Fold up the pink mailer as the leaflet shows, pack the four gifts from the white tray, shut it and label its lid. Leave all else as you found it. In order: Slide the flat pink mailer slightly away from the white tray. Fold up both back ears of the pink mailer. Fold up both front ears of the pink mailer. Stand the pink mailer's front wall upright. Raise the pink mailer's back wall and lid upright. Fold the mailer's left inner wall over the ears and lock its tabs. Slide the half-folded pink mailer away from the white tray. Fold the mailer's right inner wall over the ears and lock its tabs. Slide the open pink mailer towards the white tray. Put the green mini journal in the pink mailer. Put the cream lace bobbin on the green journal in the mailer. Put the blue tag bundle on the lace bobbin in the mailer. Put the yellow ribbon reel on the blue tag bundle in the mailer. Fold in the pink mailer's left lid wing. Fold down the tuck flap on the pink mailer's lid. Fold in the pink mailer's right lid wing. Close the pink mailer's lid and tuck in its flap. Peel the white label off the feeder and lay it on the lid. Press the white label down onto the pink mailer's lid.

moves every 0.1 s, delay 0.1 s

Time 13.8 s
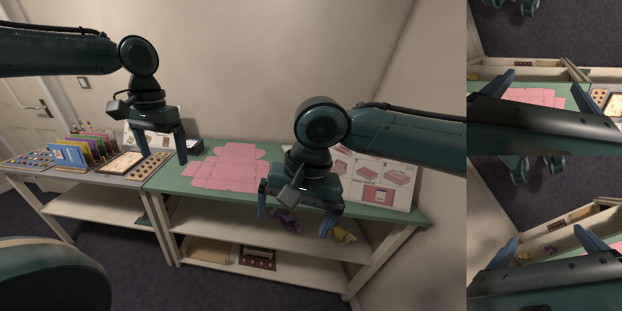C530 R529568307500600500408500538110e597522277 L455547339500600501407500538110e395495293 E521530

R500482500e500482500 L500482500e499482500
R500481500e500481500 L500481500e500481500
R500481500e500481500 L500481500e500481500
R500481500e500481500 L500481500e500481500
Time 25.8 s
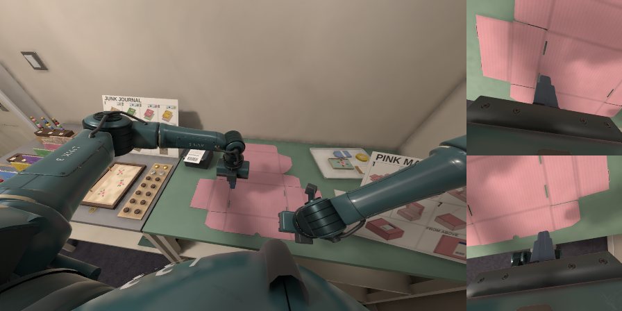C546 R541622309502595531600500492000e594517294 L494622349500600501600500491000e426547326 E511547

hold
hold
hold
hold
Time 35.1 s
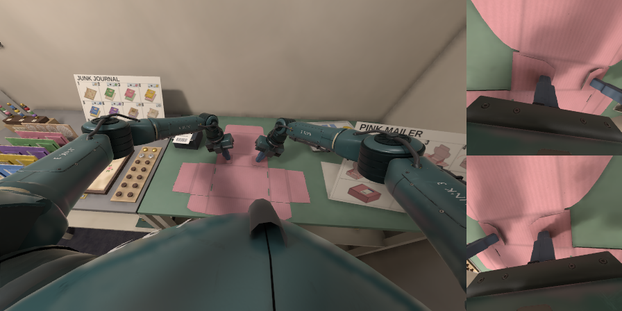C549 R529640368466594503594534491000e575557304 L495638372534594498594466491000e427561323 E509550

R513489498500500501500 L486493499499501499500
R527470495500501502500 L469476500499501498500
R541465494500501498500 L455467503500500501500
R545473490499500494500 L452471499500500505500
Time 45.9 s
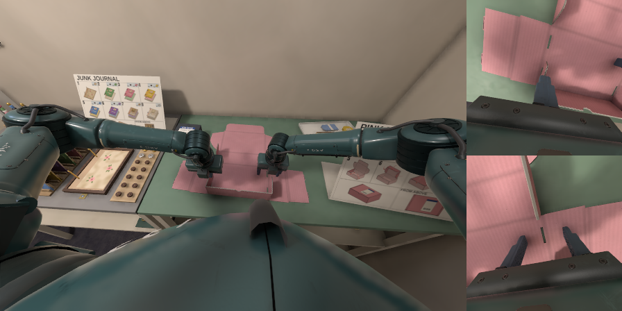C549 R538641349502599516599500489070e587547302 L478622338503598522600499491000e404550317 E509550

R500492492525499498500
R498500495518500500500
R498510499507500500500 L498510496
R499515500
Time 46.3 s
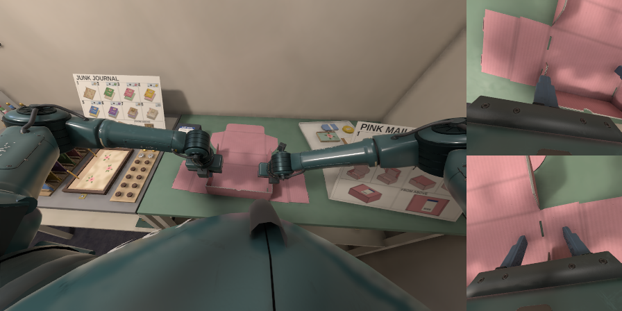C549 R538639346504590542599500490070e592546299 L478622338503597522600500490000e404550317 E509550

R500520498e494510501
R501518498
R501518498
hold
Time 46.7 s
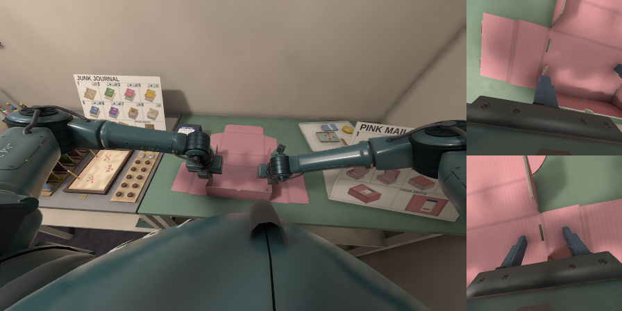C549 R538641347505590543600500490070e591547300 L478623338503597522600500491000e404550317 E509550

hold
L490500515497500501500
L482495533496500501500e492488498
L487496549496500500500e503489504
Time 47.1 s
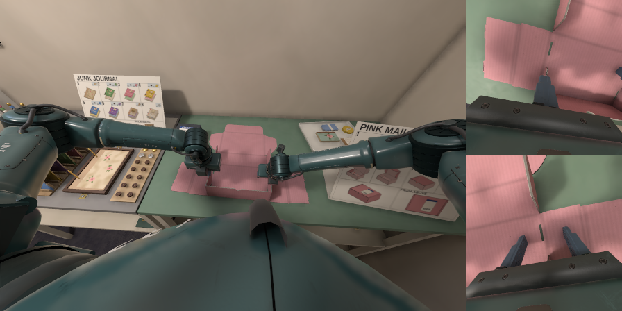C549 R538641347505590543600500490070e591547300 L475622342502598520600500491000e404550317 E509550

L496501555495501500500
L500504557495501501500
L501505557495501501500
L503506554495500501500
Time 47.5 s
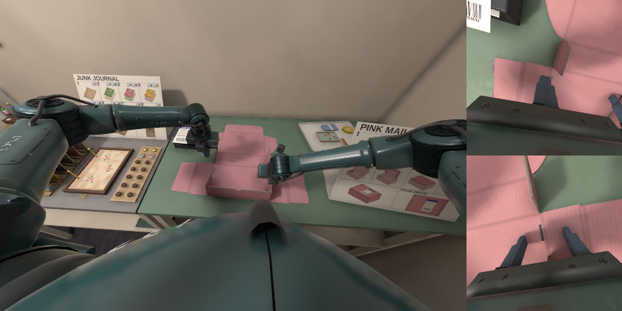C549 R538641347505590543600500490070e591547300 L473622366501599513599500489000e409547320 E509550

L506508549495500501500
L517514539
L527521529498501500500
L522518517
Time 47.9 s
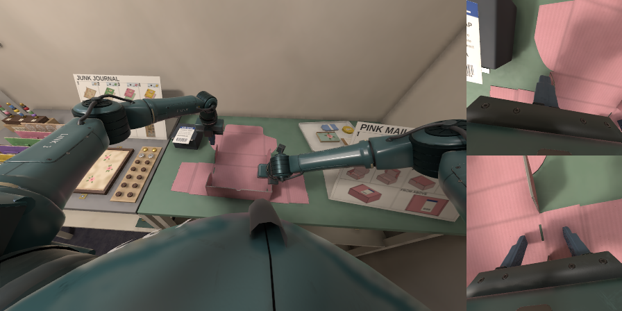C549 R538641347505590543600500490070e591547300 L478626385501600507599500489000e428551326 E509550

L510509507499500501500
hold
hold
hold
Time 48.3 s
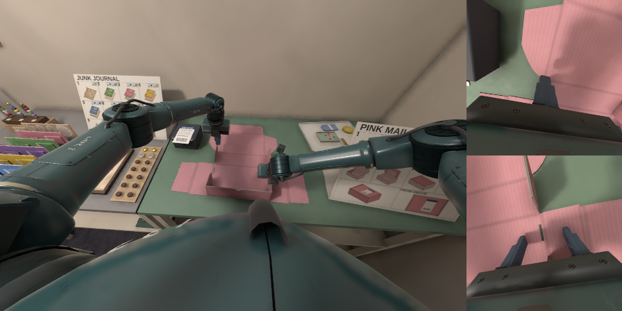C549 R538641347505590543600500490070e591547300 L482629388501600505599500489000e441554326 E509550

L500502501
L500501498501500500500
L500498490502500500500
L499494484503500500500
L499490483505500499500
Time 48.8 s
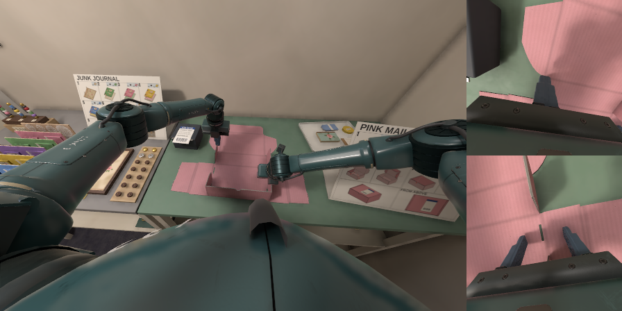C549 R538641347505590543600500490070e591547300 L482628384501600508599500489000e433552326 E509550

L499488481507500499500
L498489479507500500500
R502518498501501500500 L498492477507500500500
L498497475508500499500
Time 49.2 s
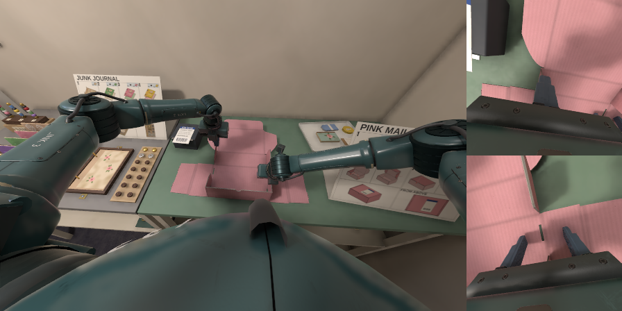C549 R538641347504590543600500491070e591547300 L482622378502598519599500489000e422548325 E509550

L497501473508500499500
L497505473509500500500e482498493
L497508473509500500500
L496512474508500500500
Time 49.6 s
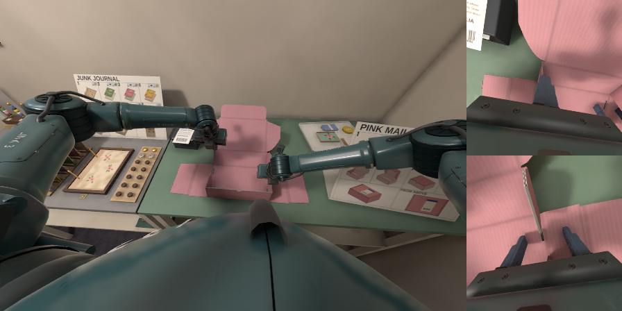C549 R538641347504590543600500491070e591547300 L481618368504593536599500489000e412546322 E509550

L496516476507500500500
L497519481505500500500
R502516498502502500460 L497522486502500500500
R500508498505502500460 L496524490501499501500
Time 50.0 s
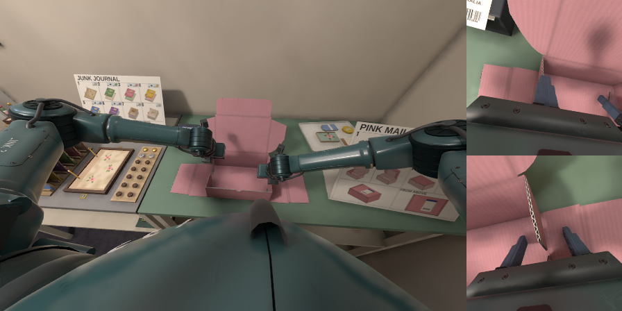C549 R538641347504590543600500491070e591547301 L480619358506587549599500489000e407548319 E509550

R498502498507503500460 L496524494500499501500
R499502500507502499460 L496518500
R500504500505500499460
R501505499503500499460
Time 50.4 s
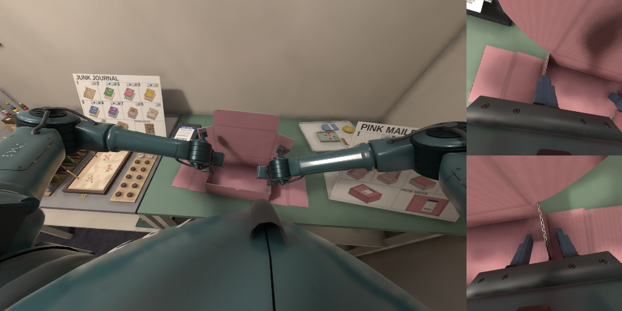C549 R537639346505588547599500489042e592548299 L480624353506586550599499489000e406551317 E509550

R501506499502500499467
hold
R500506500502500500500
hold
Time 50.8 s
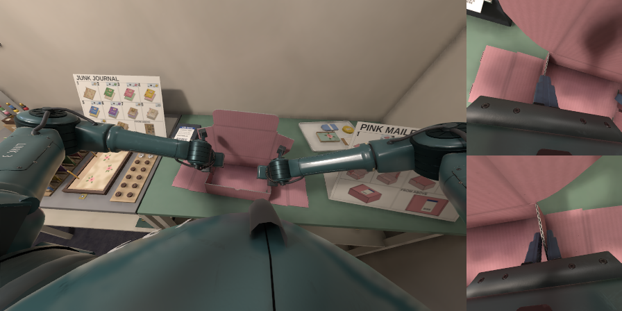C549 R538639346506588548599500488007e592548299 L479624354506586550599500489000e406551317 E509550

L499508500
hold
hold
L488494499496501501500
